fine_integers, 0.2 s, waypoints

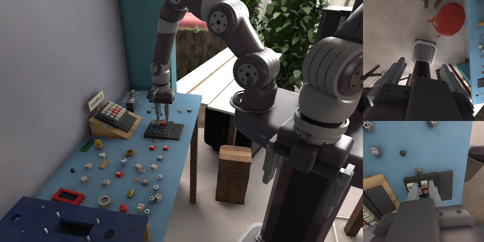R 98 -559 48, 0 0 -100, -53 85 0, 28. L 331 55 250, 0 0 -100, 0 -100 0, 94. Base. Camera 690 123 585, -61 -59 -53, -69 72 -1
9788,-55881,4842,-8718,30172,74,2774,33125,5511,25039,-31392,0,14,9400,0,0,0

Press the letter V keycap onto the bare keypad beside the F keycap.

13213,-55363,6146,-7792,30421,91,2828,33093,5583,25024,-31406,1,18,9400,2,4,-1
